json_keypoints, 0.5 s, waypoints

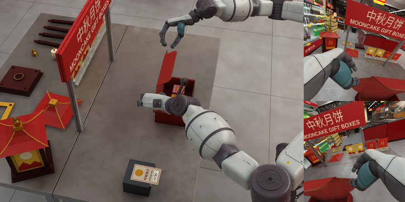R 768 -238 1034, 18 69 -71, 97 -25 0, 24, tips 22 36 153, 30 80 154, 6 81 154. L 767 144 1033, 18 -69 -70, -97 -25 0, 25, tips 22 -35 153, 30 -80 154, 6 -81 155. Base. Camera 538 1250 2246, 14 -66 -74, -98 -21 0
{"right": {"points": [746.7, -320.5, 1118.7, 746.4, -232.6, 1034.0, 789.4, -243.6, 1034.0], "thumb": [21.7, 35.5, 152.8], "index": [29.5, 80.0, 154.4], "middle": [5.8, 80.6, 154.2]}, "left": {"points": [746.0, 226.8, 1117.5, 745.9, 138.8, 1032.9, 789.1, 149.8, 1033.1], "thumb": [21.6, -35.2, 153.4], "index": [29.8, -79.7, 154.1], "middle": [5.8, -80.7, 154.7]}, "base": [0.0, 0.0, 0.000]}

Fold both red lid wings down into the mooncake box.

{"right": {"points": [756.1, -288.2, 1089.4, 757.0, -201.1, 1004.8, 793.3, -209.4, 1004.8], "thumb": [21.7, 38.5, 152.8], "index": [29.5, 76.0, 154.4], "middle": [5.8, 76.6, 154.1]}, "left": {"points": [744.6, 198.2, 1087.2, 754.8, 112.6, 1002.7, 780.1, 119.5, 1002.8], "thumb": [21.7, -44.4, 153.4], "index": [29.8, -69.8, 155.0], "middle": [5.8, -69.5, 154.8]}, "base": [0.1, 0.1, 0.000]}
